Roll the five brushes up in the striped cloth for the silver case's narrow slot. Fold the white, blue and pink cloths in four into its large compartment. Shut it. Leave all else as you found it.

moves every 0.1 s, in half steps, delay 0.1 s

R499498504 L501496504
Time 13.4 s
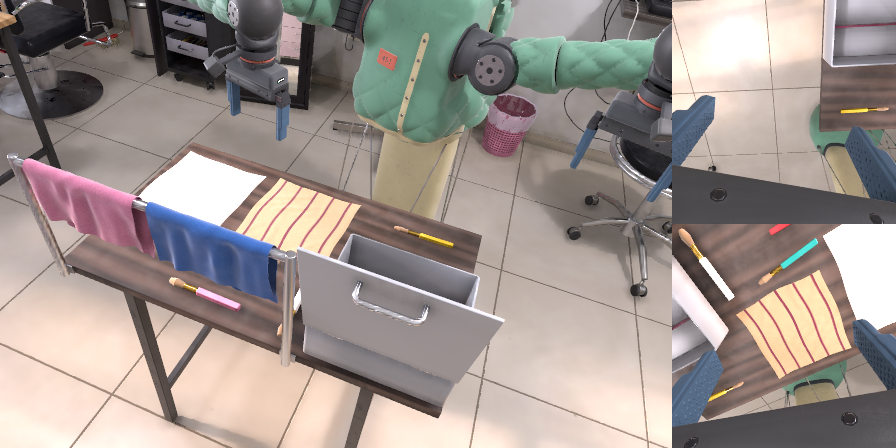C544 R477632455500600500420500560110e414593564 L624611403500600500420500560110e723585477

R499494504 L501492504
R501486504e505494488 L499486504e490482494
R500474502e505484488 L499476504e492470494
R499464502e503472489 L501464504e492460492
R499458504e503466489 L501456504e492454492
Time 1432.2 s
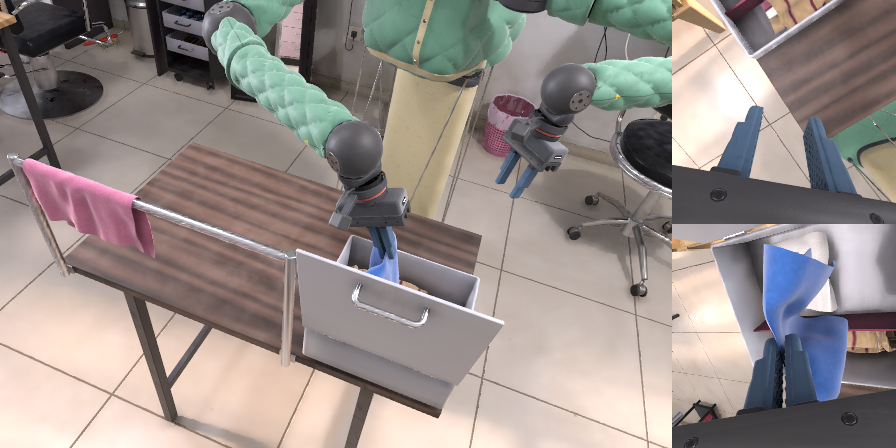C544 R542657397539591485415542532005e457611515 L603647438482598492460500592036e733579476

R525502492
R522502490
R522502490498500499500e534500481
R521502493
R519500493
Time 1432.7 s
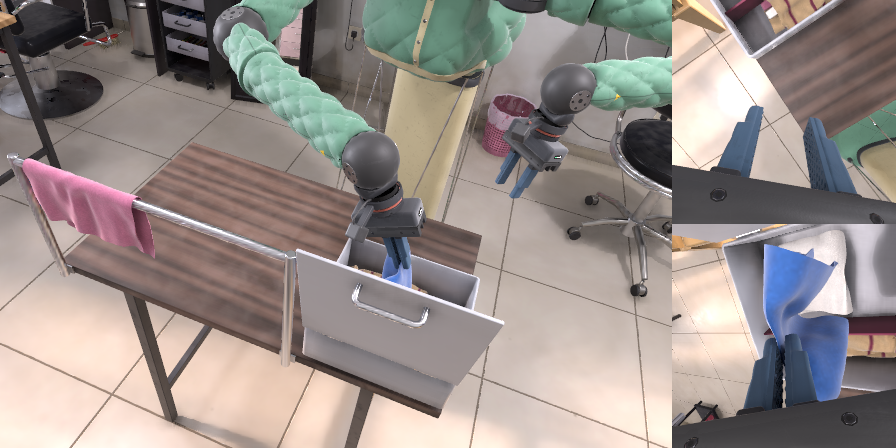C544 R548659394539591485415542532005e463611512 L603647438482598492460500592036e733579476

R517500494
R515500494
R514500497
R514500497
R512500497
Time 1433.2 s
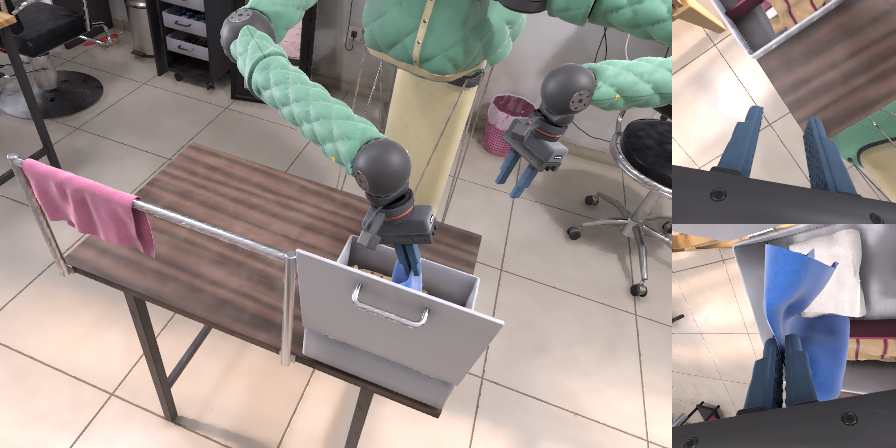C544 R553660391540591485415543532005e467611510 L603647438482598492460500592036e733579476

R508498500
R504496501
hold
R501496504
hold
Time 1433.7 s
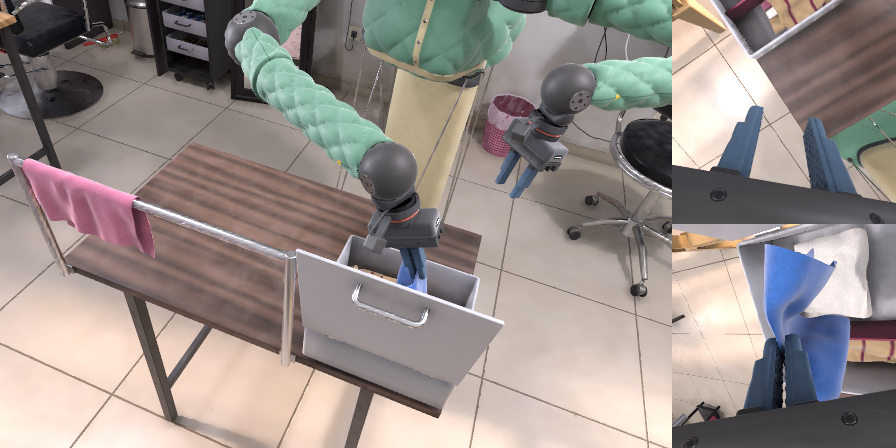C544 R555660390540591485415543532005e469611509 L603647438482598492460500592036e733579475

hold
hold
R499496504
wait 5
R501500504
R504506501
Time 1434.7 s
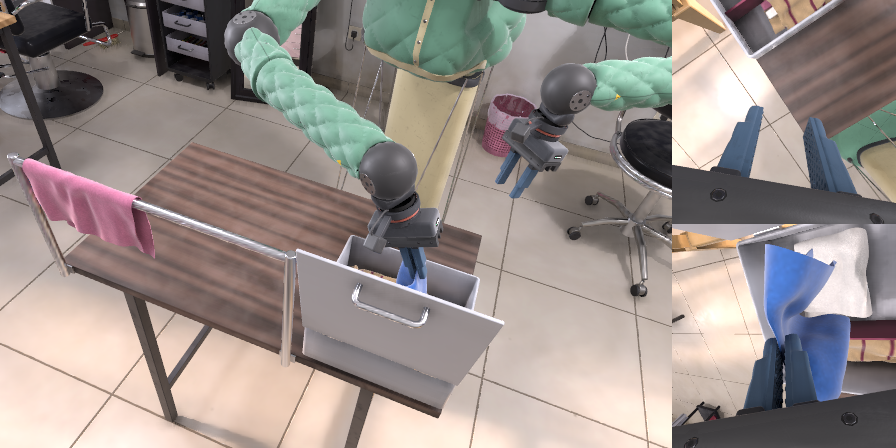C544 R555661390540591485415543532005e469612509 L603647438482598492460500592036e733579475

R506512500500500498500
R508514500
R510520499499500496500
R512524499
R512528499498500499500
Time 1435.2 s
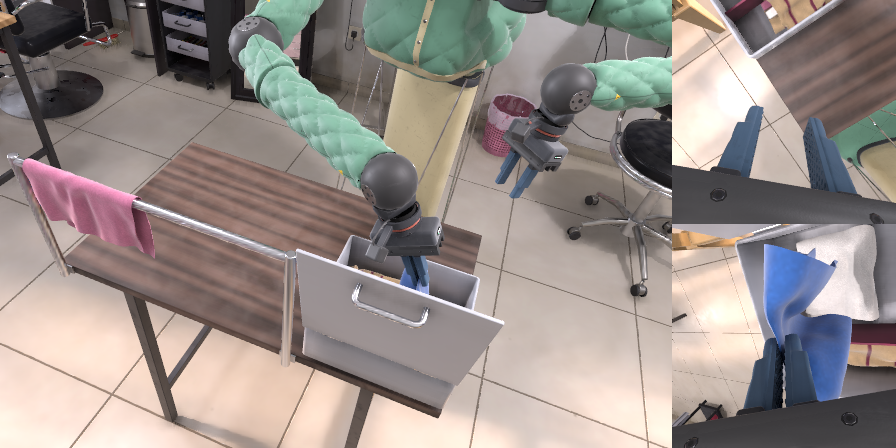C544 R557666389542590485416544531005e471614509 L603647438482598492460500591036e733579475

R514528498498502499500
R512528499499502496500e531518492
R510530499499500496500
R510530499497500497500
R511532501
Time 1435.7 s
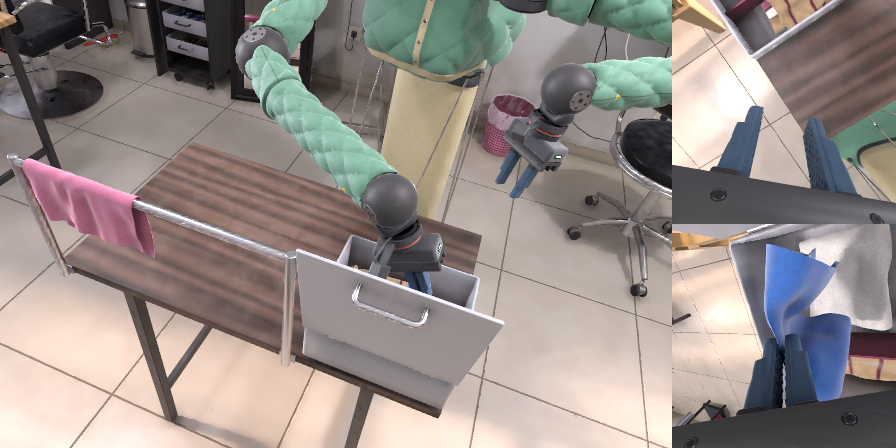C544 R560674388544588483417547531005e474619509 L603647438482598492460500592036e733579475

R510530499498500499500
R510532499499500496500
R510532499499500496500
R506532500
R502528501498500499500
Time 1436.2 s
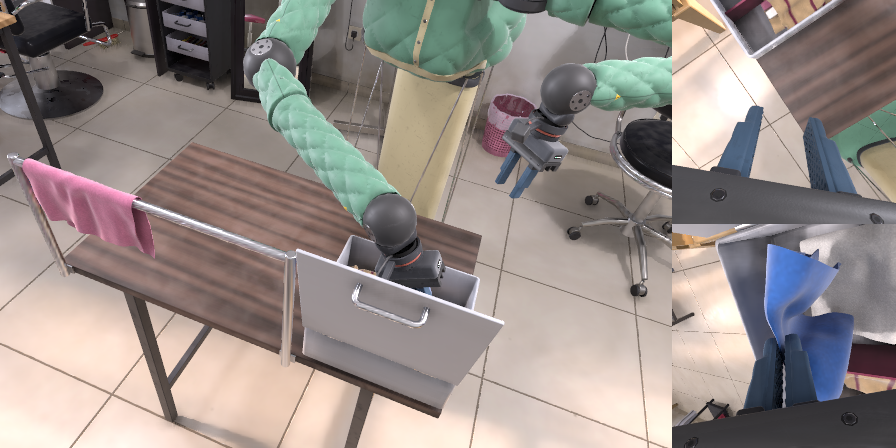C544 R563683387546587483419549531005e478626509 L603647438482598492460500592036e733579475

R497526505497500497500e520516499
R485522508499500496500
R476520510499500496500
R472520513499500496500
R473518515497500497500
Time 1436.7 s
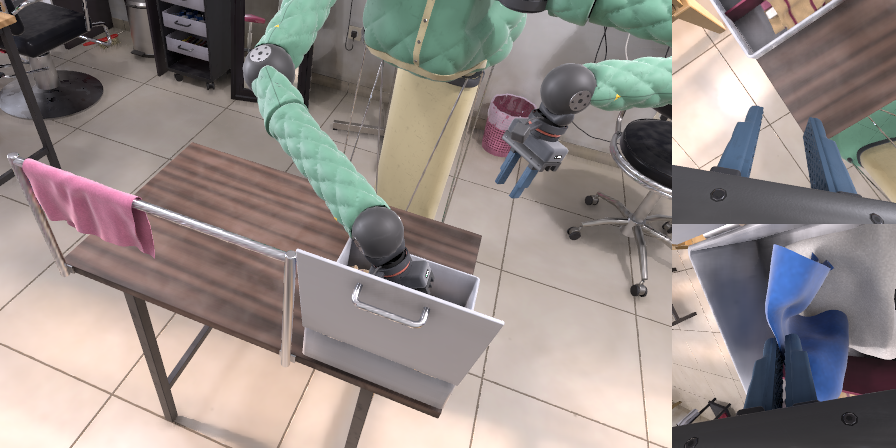C544 R560691388549585481420552530005e477630512 L603647438482598492460500592036e733579475

R475516515
R476514512
R482512509
R484510508
R485508508
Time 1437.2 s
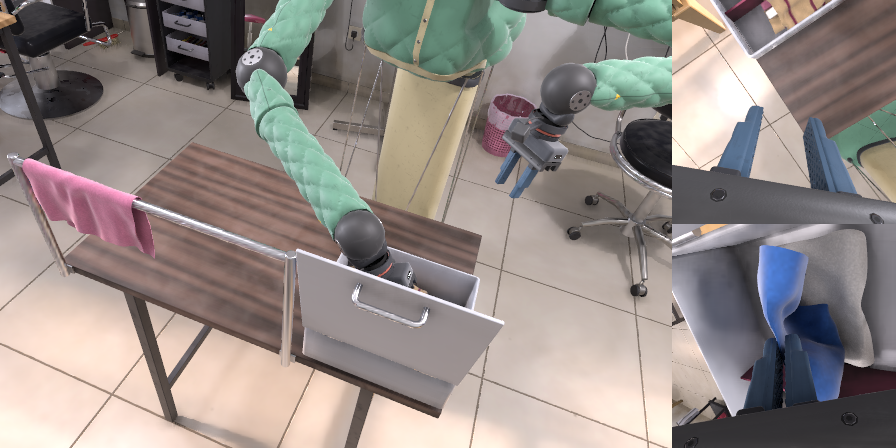C544 R554696391550585481421553530005e473634516 L603647438482598492460500591036e733579475

R485506508
R489504507
R491502506
hold
hold
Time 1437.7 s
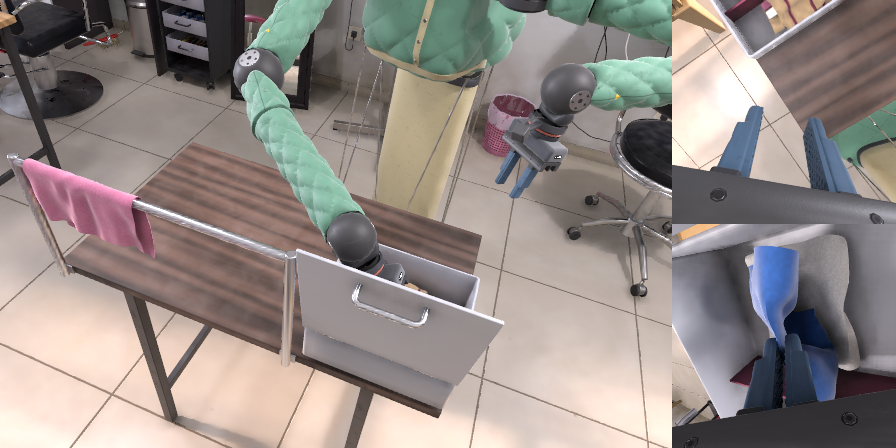C544 R551698392550585481421553530005e471636517 L603647438482598492460500592036e733579475

hold
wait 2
R495502505
R489508507502500501500
R484512510503500503500
R484516510501500506500e512496491
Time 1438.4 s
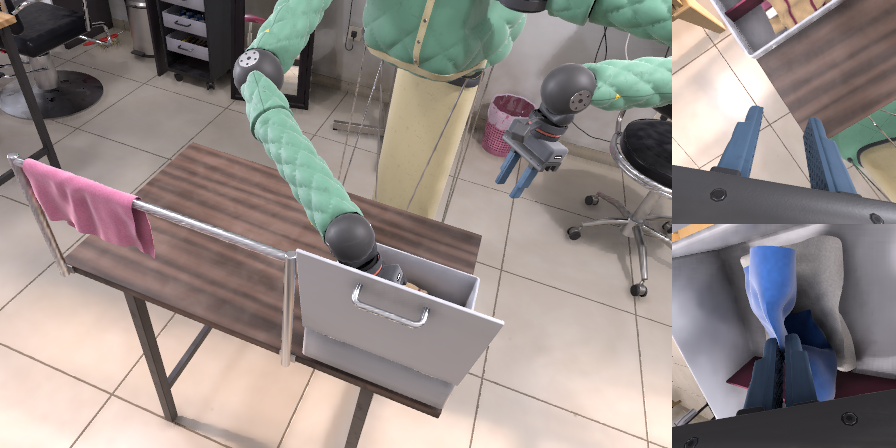C544 R550699392549585481420553530005e471636518 L603647438482598492460500592036e733579475

R482520509501500506500
R484518508501500506500
R484522510502500508500
R485522508502500508500
R485520508504500507500
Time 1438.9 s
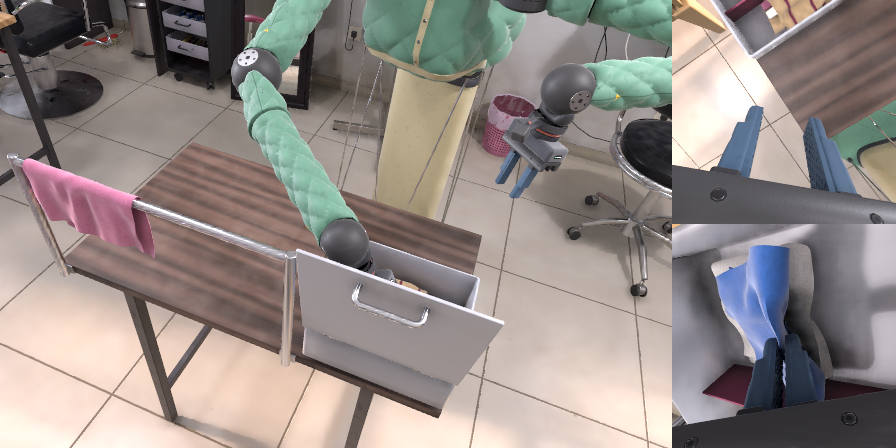C544 R546705394545588483418548531005e470636518 L603647438482598492460500592036e733579475

R489520507504500507500
R493514506501500506500
R495510505
hold
hold
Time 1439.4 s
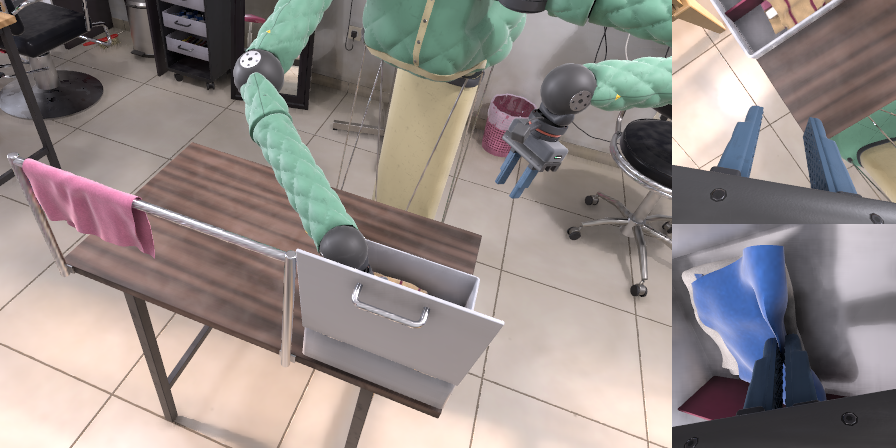C544 R543711395540590485415543532005e471637518 L603647438482598492460500592036e733579475

hold
hold
R499496502500500502527
hold
hold
R501496504
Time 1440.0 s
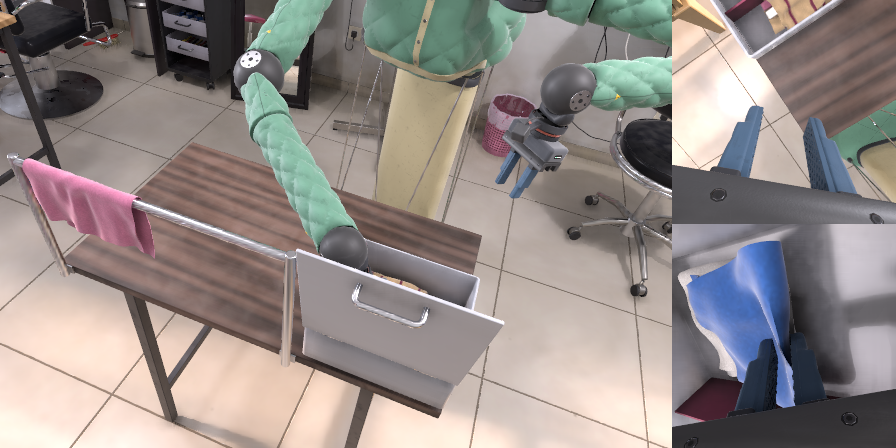C544 R543711395539591485415542532024e471636517 L603647438482598492460500592036e733579475

hold
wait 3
R495492503
R491484506500500502500
R487476507
R486472510501500504500
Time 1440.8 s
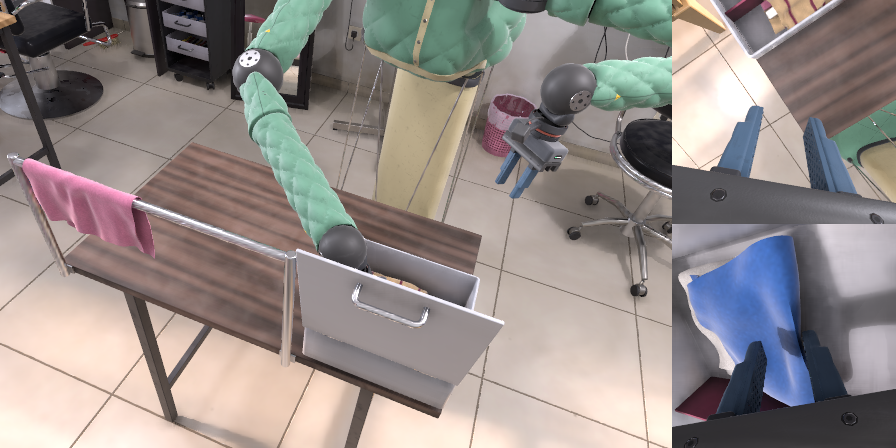C544 R543710395539591485415542532032e470636518 L603647438482598492460500592036e733579475

R484470510501500506500
R484466508e499478488
R487464507501500504500
R489464507503500503500
R489466507503500503500
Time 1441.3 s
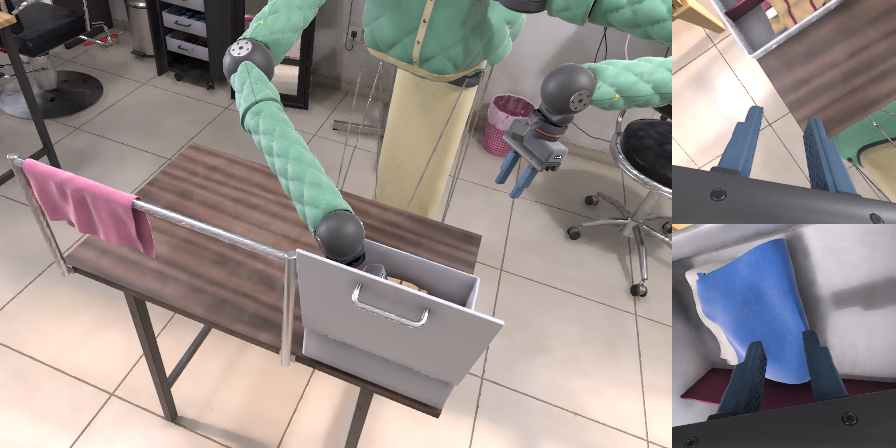C544 R539703396536592486414539532032e465631518 L603647438482598492460500592036e733579476

R489464507501500504500
R489464507
R489464507
R493468506500500502500
R495472505
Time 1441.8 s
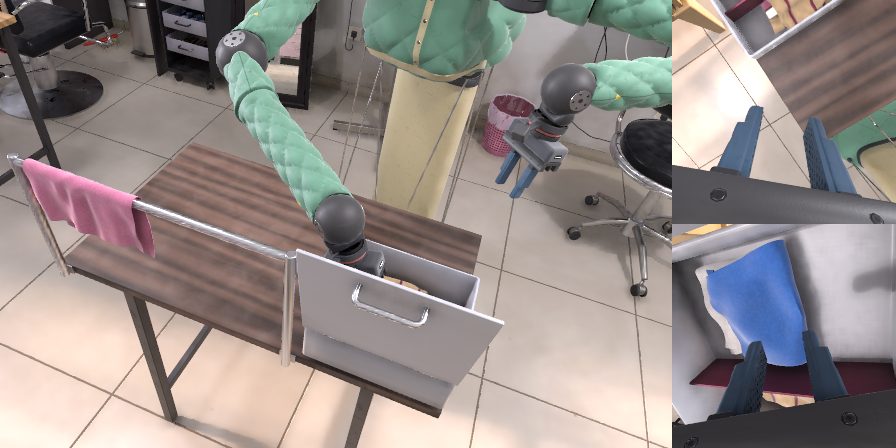C544 R536694397533593487413536533032e461626518 L603647438482598492460500592036e733579476

R497478505
R497484505
hold
hold
hold
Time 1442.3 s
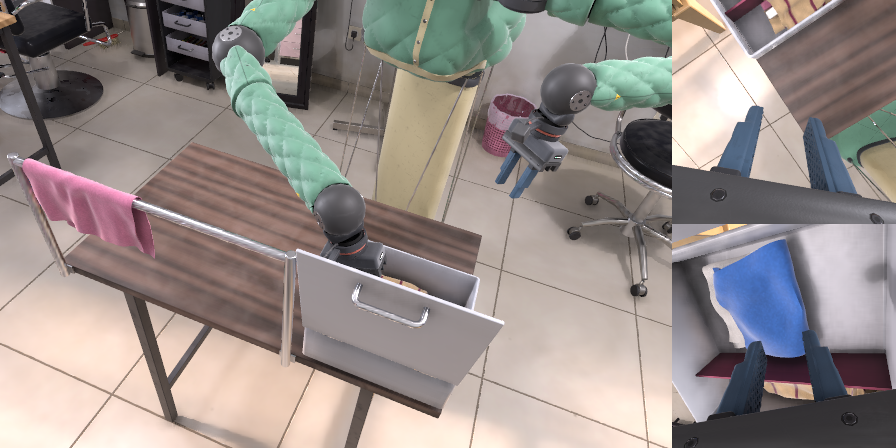C544 R535690398532594487412535533032e460624518 L603647438482598492460500592036e733579476

R494484508500500500510e508490490 L491492504496502501506
R488470511500500502500 L481490505494504500500
R481458513 L471488507491508498500
R475454517500500502500 L465486507487508499500
R472448520502500501500 L461484508485510500500
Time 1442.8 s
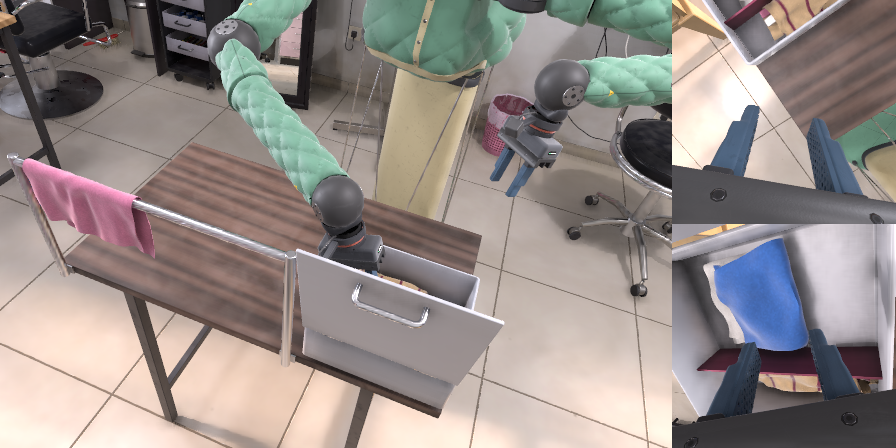C544 R533685399531594487412534533042e456621519 L599646439482598489463504593042e731580472

R469446524501500504500 L456484507484512500500
R463448526498496507500 L448484507483512498500
R457450527494492510500e470468512 L440482507481514499500
R448454532491486513500e463466518 L432484507479512499500
R443454535487480516500e458464523 L425484507479510499500
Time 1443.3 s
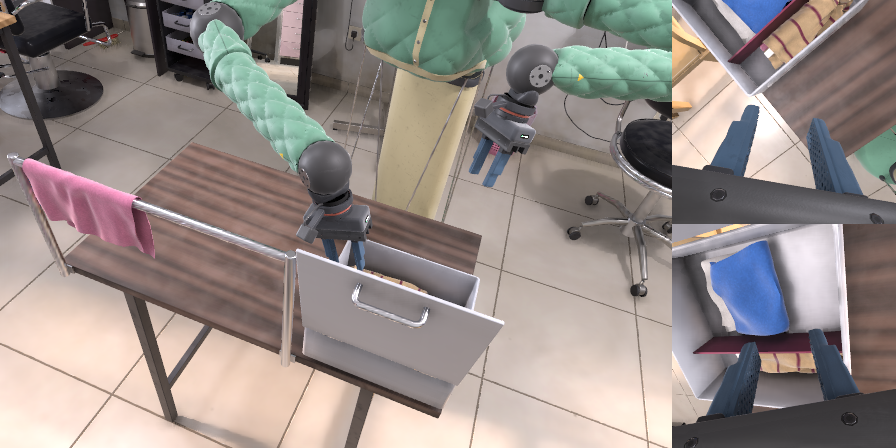C544 R524673405527595487409530530042e446613523 L586642440481595477473518595042e722581461

R438456539484478519500e454464528 L419484504479510497500e413504425
R436456539483478521500 L416484503479510497500
R434460540485478520500 L416484501481510497500
R434462540484478519500 L414486501481510497500
R432466540484478519500 L413486499479510497500
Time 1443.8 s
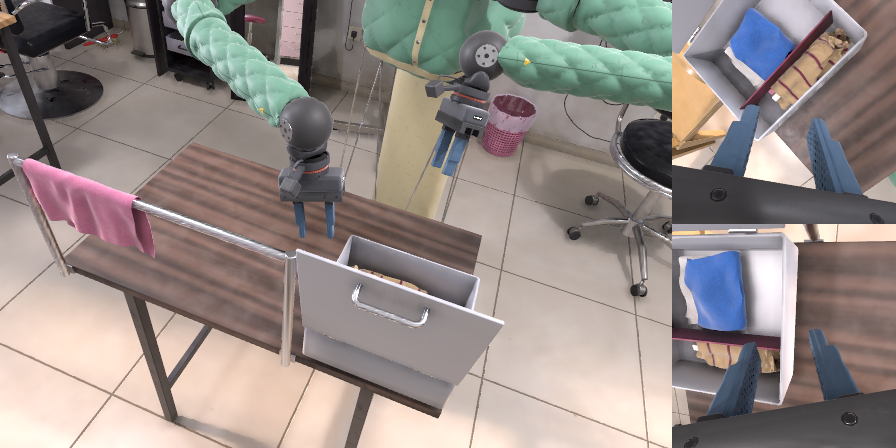C544 R509663413515596478402518511042e431603534 L567639440481591462481534592042e700582442

R432466540485478520500e454470547 L411486498479508499500e395504444
R428466541483476521500e455470551 L408486497479510499500e389504446
R428468541484476519500e456476555 L408486497479510497500e389504452
R426472540484478519500e457480557 L408488497479510497500e391504462
R427472537484478519500 L408488497479510499500e393504468
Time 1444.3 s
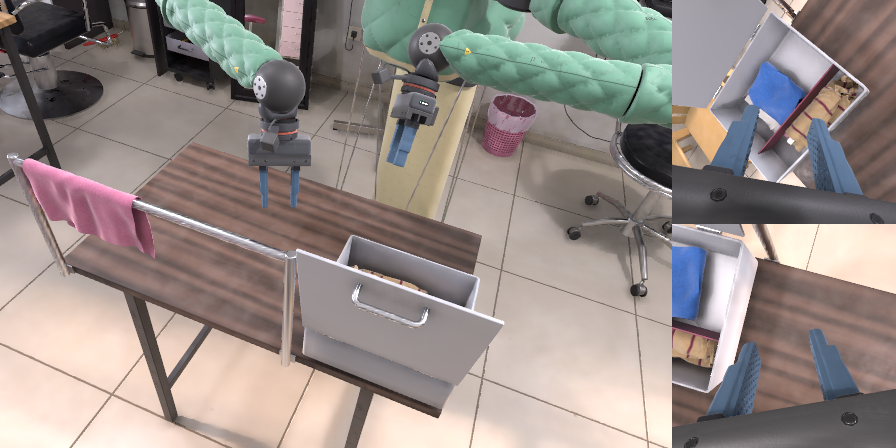C544 R489654424504593464401498486042e417595549 L541636438479582447491553585042e672583428

R427474537483478521500 L410490496479508499500e396504471
R425474536483478521500 L413490498481508499500
R423480536484478519500e465498567 L411492500481508497500
R422474532484478519500e469482564 L411488498483508498500
R422482532485480522500 L409494500485506498500
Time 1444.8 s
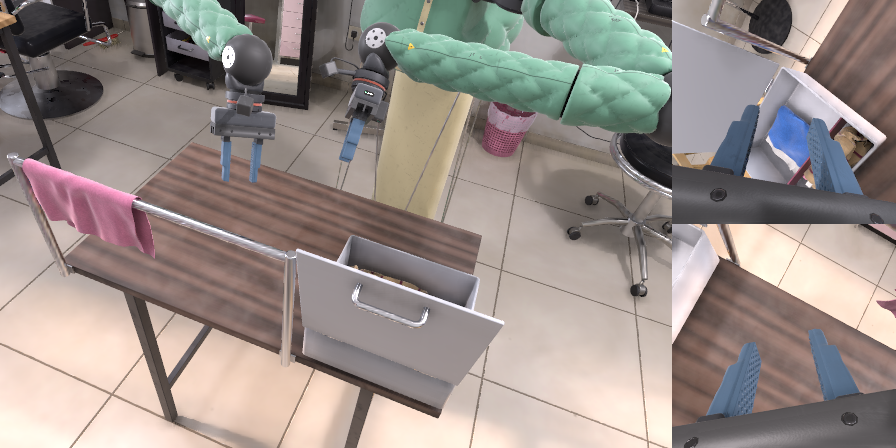C544 R469648432496587450408478469042e405590568 L517634436476572435499567574042e644582420

R421486531489484528500 L414500501487506497500
R418478525489486530500 L413494499487506497500
R416482526489486530500 L415496499487504499500
R414482526489486530500e481490554 L413496499485504500500e403500506
R416482526489486528500e486486549 L413496499487506499500e409494507
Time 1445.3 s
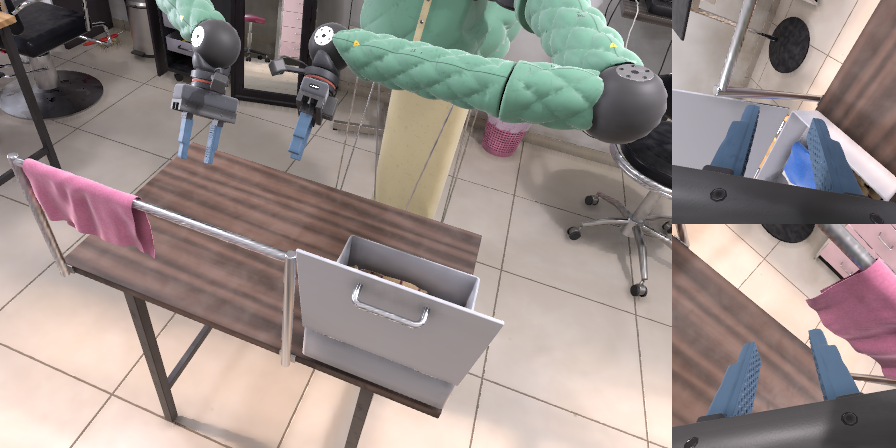C544 R449644439486579440420455459042e398586585 L496634435474565428504575566042e619583419

R415482524489486530500 L413496499487506497500
R415484524489486530500 L415498499487506497500
R414484520490486527500 L417498499487506499500
R418484517490488527500 L421498498487504499500
R422484516490488527500e493502537 L423500499489504499500e422502520
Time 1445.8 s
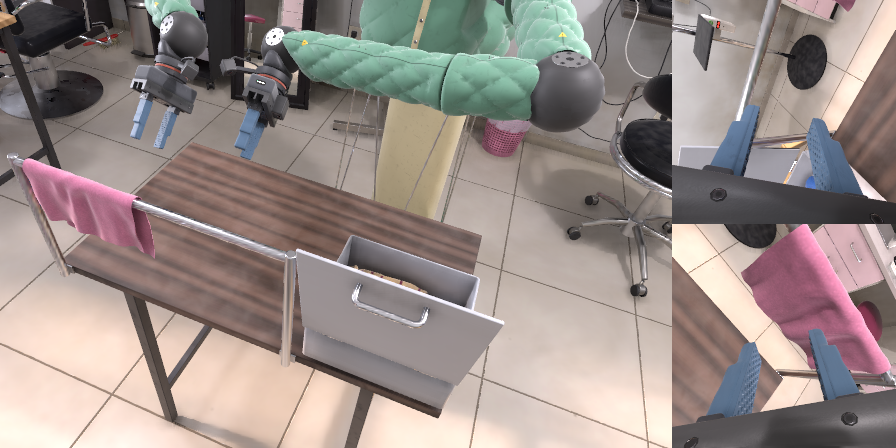C544 R423640445475566429443431455042e393583601 L470634434472556422509583556042e597581421

R427488514490488525500e496502532 L429498497489504499500e428500518
R431488513489488523500e497502528 L435498498490504501500e437504518
R437490512491490521500e497508521 L442500498492504500500e439510522
R440488509493492520500 L446498497491504498500e441506521
R451490509494492518500 L452498498491504498500
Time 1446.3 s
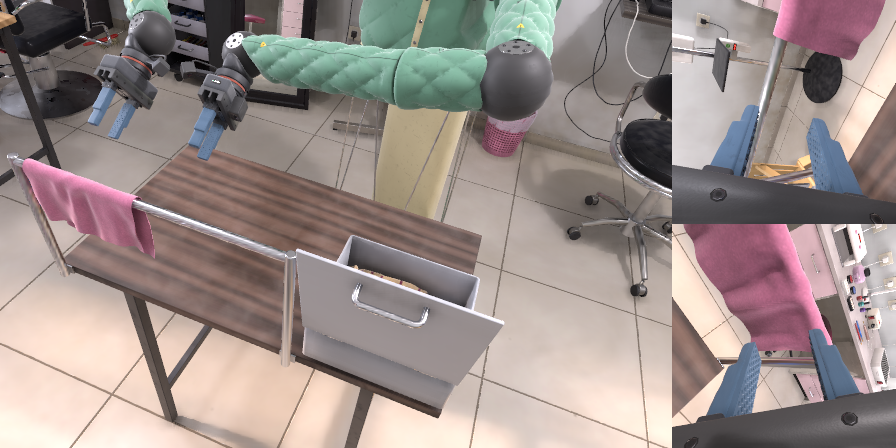C544 R403637448470553421465417457042e391582613 L451635433470549418512587547042e579581426

R453492508494492516500 L458502498494504500500
R456494507495494514500 L463502499494502500500
R464494505495494512500 L469500500496502499500
R470494505496496509500 L473498501496502501500
R477496506496496509500 L479498499496502501500
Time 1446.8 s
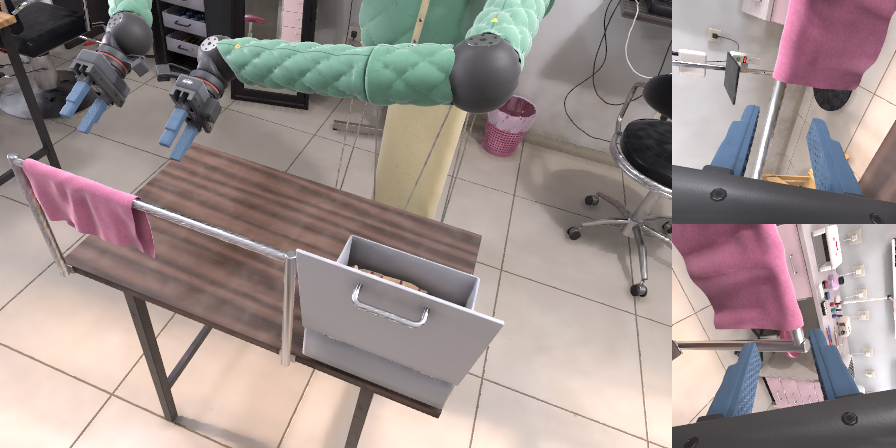C544 R391636450468546417478411459042e391584619 L440636432469544416514590542042e569581430

R484494502498496507500 L484498500
R492496502499498504500 L492496500
R500494500
hold
hold
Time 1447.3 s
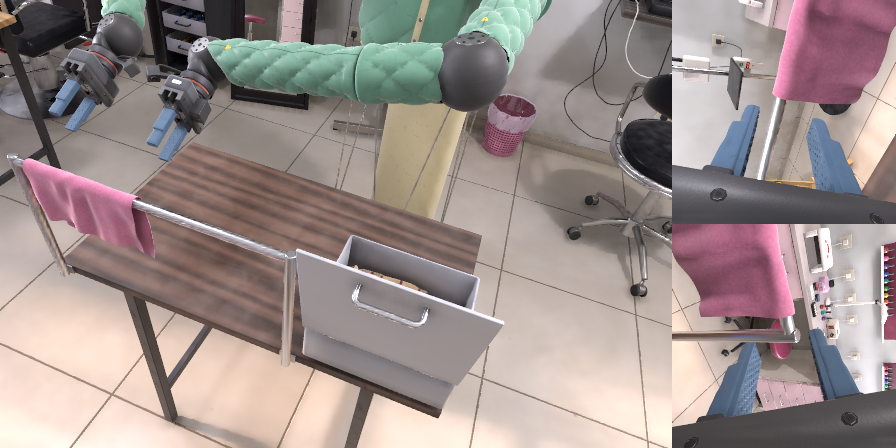C544 R385636451468542415485409461042e391584621 L434636432468543415515590540042e566582431

hold
hold
R504496499 L504498501
R506496499
R508496498
L504496499
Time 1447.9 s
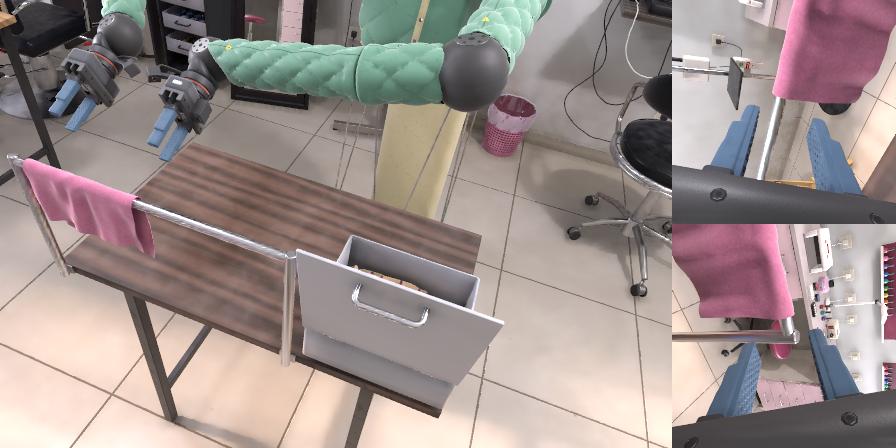C544 R386636450468542415485409461042e391585621 L435636432468543415515590540042e566582431

hold
L504496501
R501498498 L502498500
R500500492 L500500494
R498504486 L498504486e489504505
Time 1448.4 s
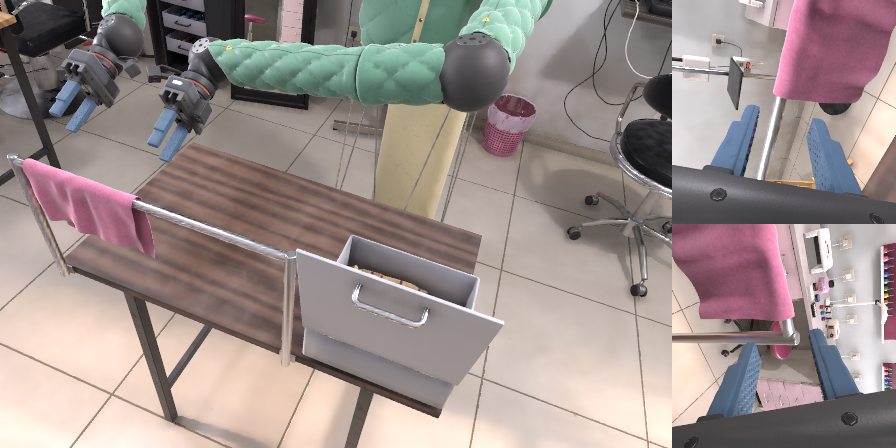C544 R386636450468542415485409461042e391585620 L435636432468543415515590540042e566582431

R499508480e505510462 L495508479
R495510474e503506456 L492510475e489518507
R494506469 L491510471e487522507
R496518470 L495520470
R492510469 L492508469
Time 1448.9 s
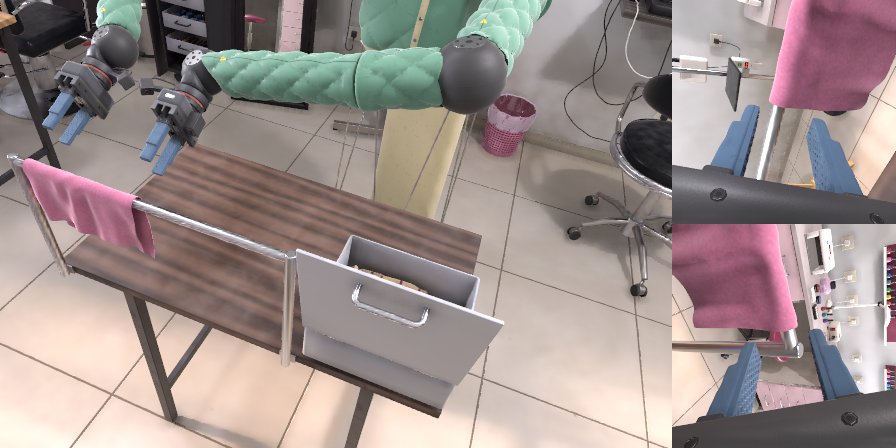C544 R384639443468542415485409461042e392586614 L432639425468543415515590540042e566583431

R493516471 L493516471
R492510469 L490512469
R491510471 L491510471
R493510473 L493510473
R494508477 L494508475
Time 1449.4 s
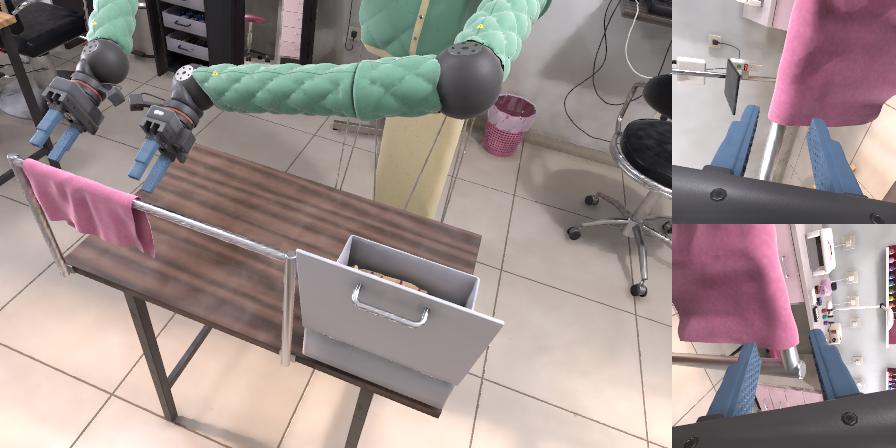C544 R381644435468542415485409461042e393588605 L429644417468543415515590540042e565585432

R496508478 L496508478
R497506482 L497506482
R497504486 L498504486
R499502488 L497502488e480508509
R499500490 L498502490
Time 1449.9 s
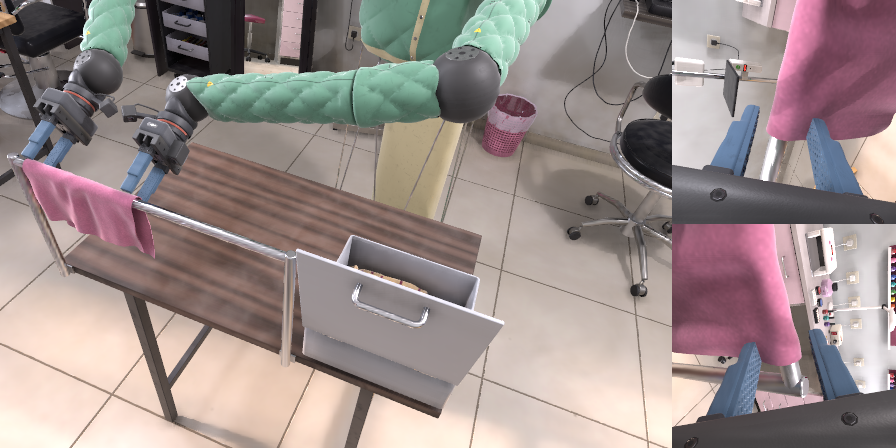C544 R379646429468542415485409461042e394589600 L427646411468543415515590540042e565587432

R500500494 L500500494
hold
hold
hold
hold
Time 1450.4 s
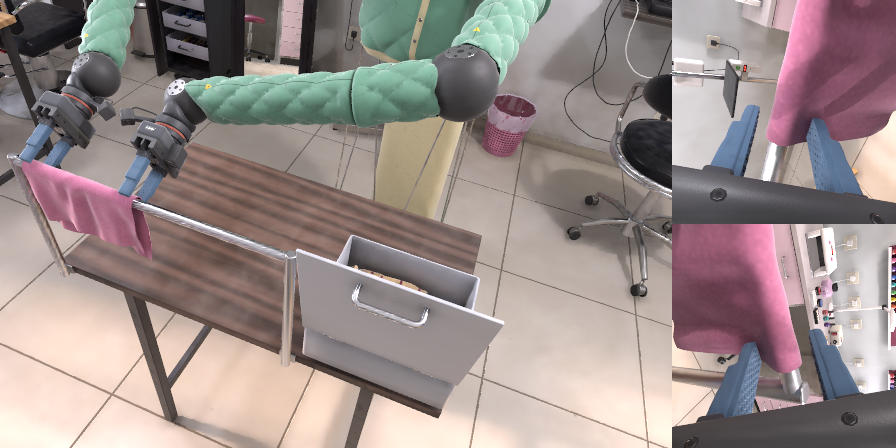C544 R379647428468542415485409461042e394590598 L427647410468543415515590540042e564587432

hold
hold
hold
hold
hold
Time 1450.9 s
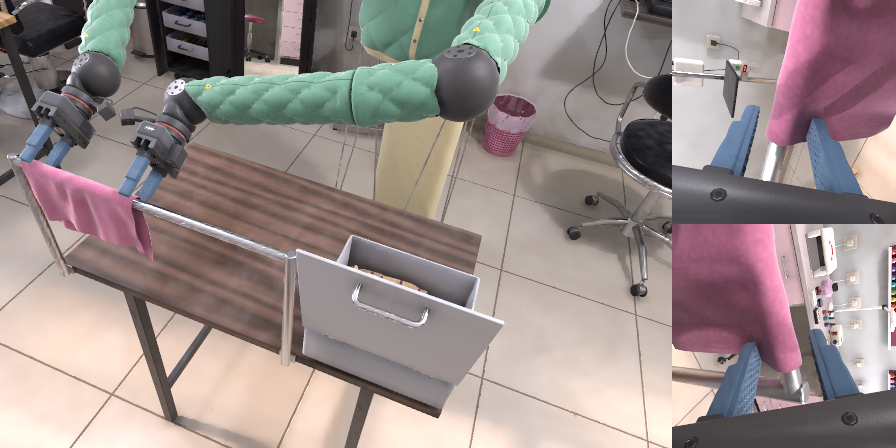C544 R378647428468542415485409461042e394590598 L427647410468543415515590540042e564587432

hold
hold
hold
hold
hold
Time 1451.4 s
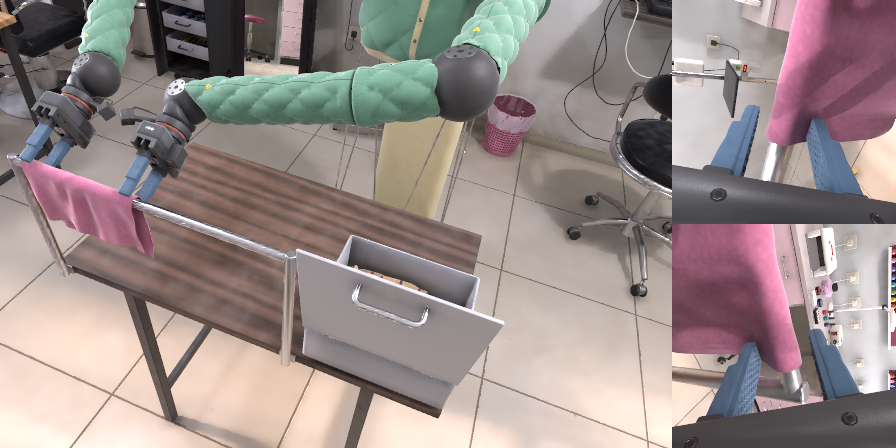C544 R378647428468542415485409461042e394590598 L427647410468543415515590540042e564587432

hold
hold
hold
hold
hold
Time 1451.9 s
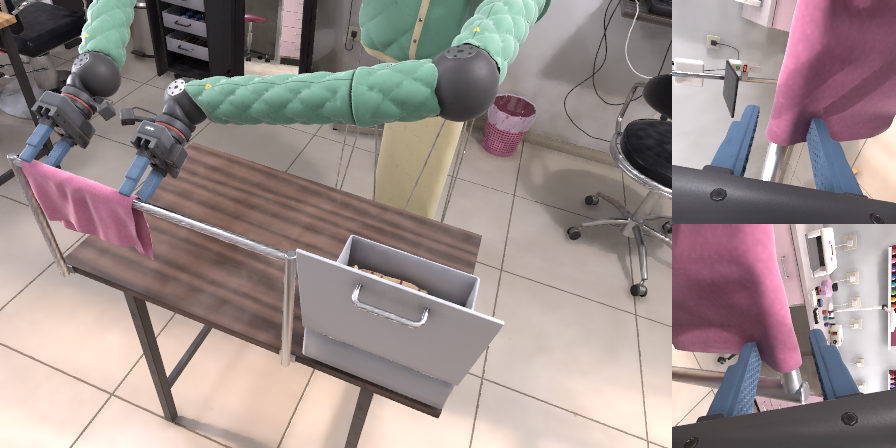C544 R378647428468542415485409461042e394590598 L427647410468543415515590540042e564587432

hold
hold
hold
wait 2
R502496500500500500497 L502496500500500500497
hold
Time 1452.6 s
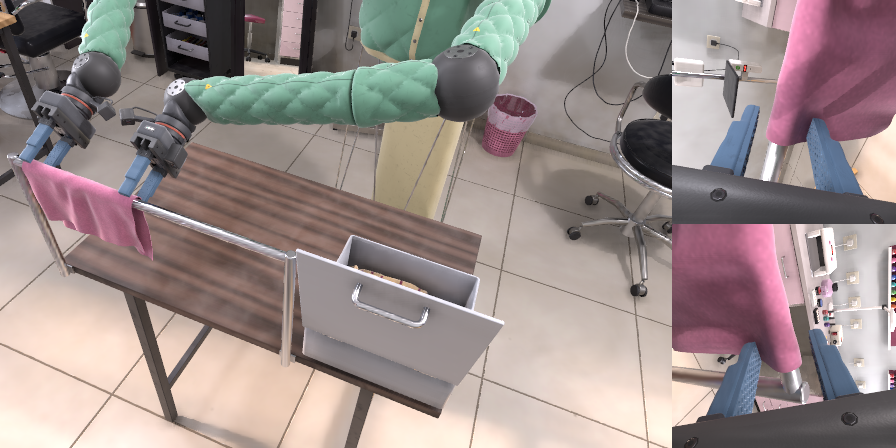C544 R378647428468542415485409461042e394590598 L427647410468543415515590540042e564587432

R504496501
L504498501500500500497
R504496501500500500497
L502496501498500500497
R504498501500500500497 L502496501
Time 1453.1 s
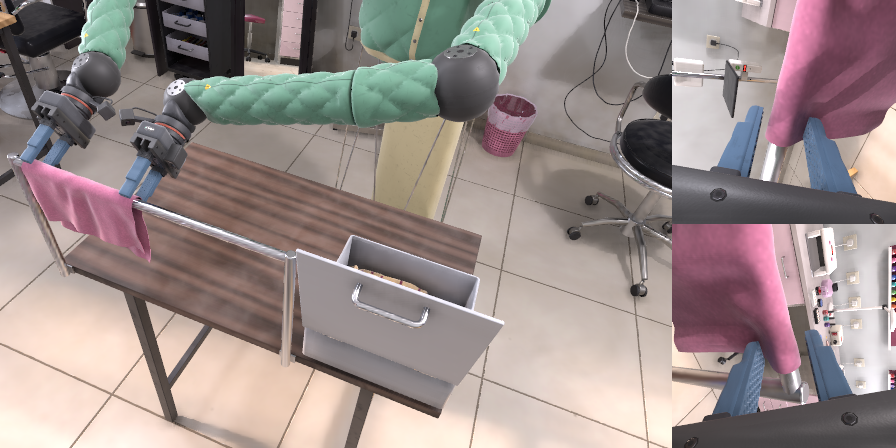C544 R378647428468542415485409461036e394590598 L427647410468543415515590540033e564587432

R502498501 L502496501500500500497
R502496501500500500497
L504496501500500500497
R504496501500500502497
L504496501500500500497
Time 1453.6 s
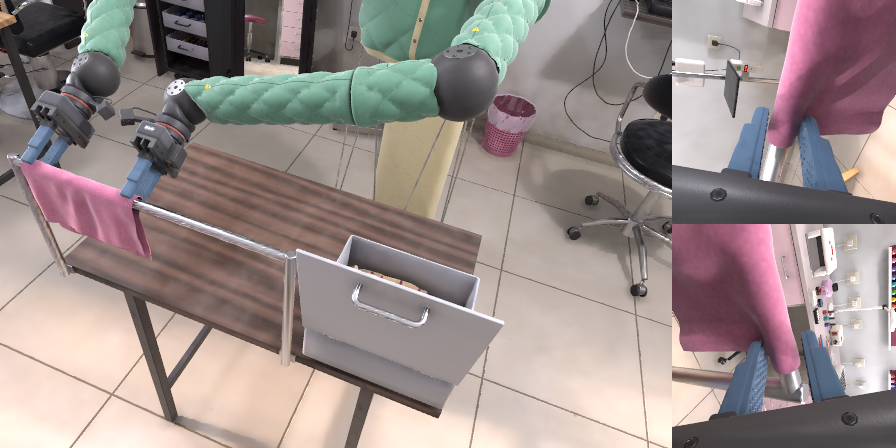C544 R378647428468542415485409461027e394590598 L427647410468542415515591539027e564587432

R504498501500500500497
L502496500500500500497
R502496500500500500497
L502496501500500502497
R504494499498500500497
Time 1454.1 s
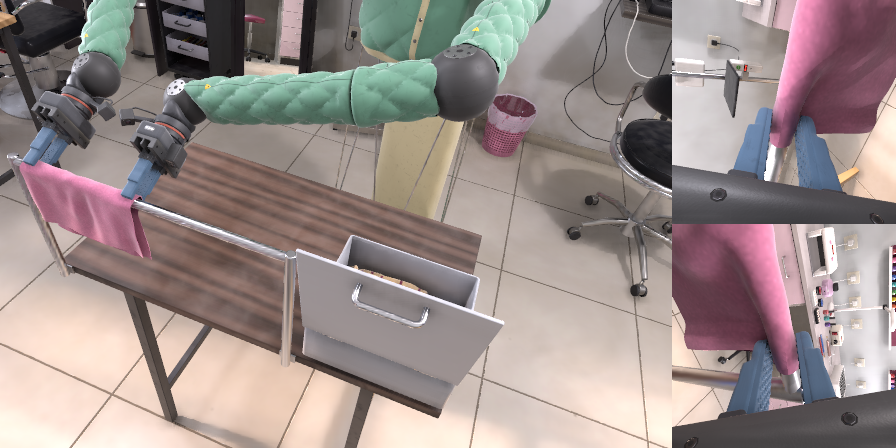C544 R378647428468542415485409461021e394590598 L427647410468542415515591540021e564587432

hold
L502496500
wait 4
R504494501 L502496501
hold
R505492503 L505494503
hold
R505492503 L505494505
